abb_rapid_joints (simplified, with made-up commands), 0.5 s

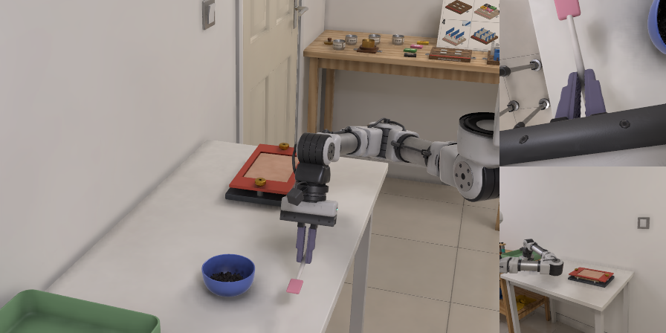R joints 53 79 -79 134 94 -86 -14, 572 151 72, -2 34 -94, 100 7 1, 7. Torso joints 567. Base. Camera 276 1358 825, 30 -86 -41, -95 -33 0
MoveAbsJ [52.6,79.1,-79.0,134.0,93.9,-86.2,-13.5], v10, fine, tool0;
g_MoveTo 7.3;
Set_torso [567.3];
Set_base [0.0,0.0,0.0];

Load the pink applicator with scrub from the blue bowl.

MoveAbsJ [43.9,88.6,-75.3,112.6,98.4,-94.8,-24.6], v300, fine, tool0;
g_MoveTo 0.3;
Set_torso [564.4];
Set_base [-0.2,-0.1,0.0];
